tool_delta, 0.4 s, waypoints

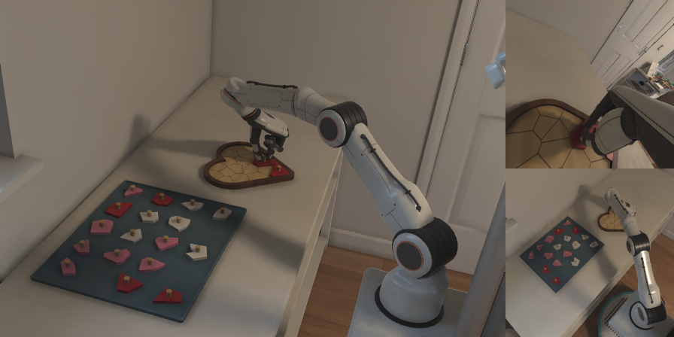R 112 954 1725, -1 100 3, 88 -1 47, 0, tips 21 50 177, 23 80 179, 9 63 92, -15 60 81, -31 59 74. Base. Camera 1775, 4 50 86, 100 -7 0

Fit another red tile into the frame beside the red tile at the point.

R500500494502500499503t500497500i500501500m500500500r500500500l501500501 B499500500
